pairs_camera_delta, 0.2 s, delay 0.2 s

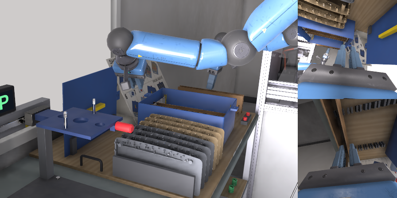R 294 -63 1648, -18 92 36, -43 25 -87, 16. L -39 -51 1136, 17 48 86, -96 -12 26, 16. Base. Camera 549, 3 -95 -30

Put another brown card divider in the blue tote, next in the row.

R: position x=-1 y=+26 z=+8 rotation rx=+0.1 ry=+0.2 rz=-0.5 | L: position x=+0 y=+0 z=+0 | base forward=+0 left=+0 turn_left=+0.0
